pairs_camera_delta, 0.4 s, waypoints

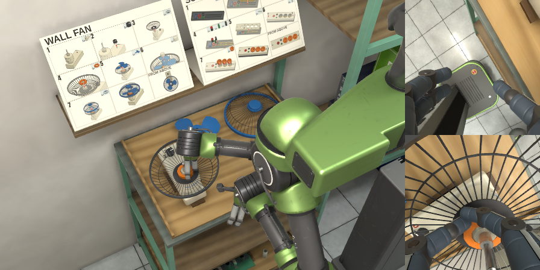R -36 107 1653, 1 62 78, -1 78 -62, 11, tips 0 -10 141, 12 -6 141, -12 43 146. L 104 251 1557, -19 68 71, 17 -69 71, 51, tips 0 35 145, 12 -34 147, -12 -34 147. Base. Camera 2354, -1 -64 -77

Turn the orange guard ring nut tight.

R: position x=-1 y=+0 z=-1 rotation rx=+0.0 ry=-0.1 rz=-0.1 grip=+11 thumb thumb_x=+0 thumb_y=-7 thumb_z=+0 index index_x=+0 index_y=+7 index_z=+1 middle middle_x=+0 middle_y=+5 middle_z=+0 | L: position x=+0 y=+0 z=+0 rotation rx=+0.0 ry=-0.1 rz=+0.1 grip=+1 thumb thumb_x=+0 thumb_y=+0 thumb_z=+1 index index_x=+0 index_y=+0 index_z=+0 middle middle_x=+0 middle_y=+0 middle_z=+0 | base forward=+0 left=+0 turn_left=+0.0
